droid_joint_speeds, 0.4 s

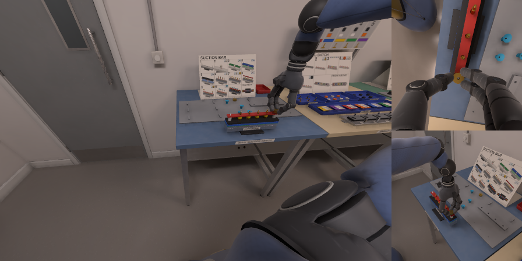R joints 15 130 -18 120 -70 33 128, 441 -663 107, -1 0 -100, 97 -24 -1, 13, tips 0 -18 176, 15 16 177, -15 19 177. Torso joints 458. Base. Camera 127 -47 428, 69 -36 -63, -47 -88 0

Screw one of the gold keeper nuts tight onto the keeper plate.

[-0.01, 0.02, -0.01, 0.01, 0.04, 0.01, 1.02, 1.00, 0.000, 0.000, 0.000, 0.000, 0.000, 0.000, 0.000, 0.000, 0.000, 0.003, 0.000, 0.000, 0.000]
